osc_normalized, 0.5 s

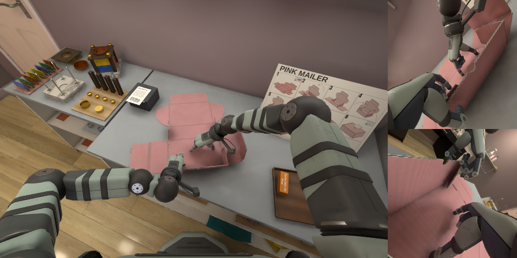R 512 -34 11, 9 2 -100, -9 100 1, 60, tips 12 -11 102, 13 87 104, 5 37 62, -9 34 55. L 406 54 54, 19 -2 -98, -98 7 -19, 25, tips 14 -14 91, 15 -66 91, 5 -36 57, -8 -35 51. Base. Head 0 54. Camera 121 1 711, 58 0 -81, 0 -100 0

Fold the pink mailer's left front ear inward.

[-0.001, -0.002, 0.001, 0.000, 0.000, 0.000, -0.12, 0.000, 0.000, 0.000, 0.000, 0.000, 0.000, 0.000, 0.000, 0.000, 0.000, 0.000, 0.000, -0.002, 0.000, 0.001, 0.006, 0.009, 0.000, 0.19, -0.002, 0.010, -0.002, 0.000, 0.012, 0.013, -0.002, -0.005, 0.030, 0.000, 0.002, 0.016, 0.000, 0.000, 0.000, 0.000, 0.000]
